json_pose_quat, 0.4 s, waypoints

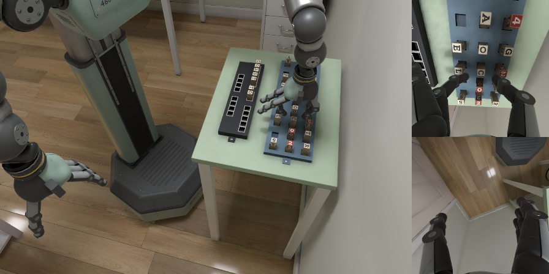R 391 -467 232, 0 0 -100, 0 100 0, 126, tips 0 -75 145, 23 74 147, 0 74 147, -23 74 147. L 623 141 63, 0 0 -100, 93 36 0, 43, tips 0 31 145, 23 -103 129, 0 -29 146, -23 -102 129. Base. Camera 811 -484 803, -40 44 -81, 80 59 -7
{"right": {"position": [0.391, -0.467, 0.232], "rotation": [0.001, 0.000, -1.000, -0.001], "gripper": 0.126, "thumb": [0.000, -0.075, 0.145], "index": [0.023, 0.074, 0.147], "middle": [0.000, 0.074, 0.147], "ring": [-0.023, 0.074, 0.147]}, "left": {"position": [0.623, 0.141, 0.063], "rotation": [0.000, -0.567, -0.824, 0.000], "gripper": 0.043, "thumb": [0.000, 0.031, 0.145], "index": [0.023, -0.103, 0.129], "middle": [0.000, -0.029, 0.146], "ring": [-0.023, -0.102, 0.129]}, "base": [0.000, 0.000, 0.000]}

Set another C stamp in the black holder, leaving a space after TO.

{"right": {"position": [0.392, -0.467, 0.232], "rotation": [0.001, 0.000, -1.000, 0.000]}, "left": {"position": [0.624, 0.141, 0.047], "gripper": 0.025, "thumb": [0.000, 0.021, 0.145], "index": [0.023, -0.102, 0.129], "middle": [0.000, -0.019, 0.146]}}
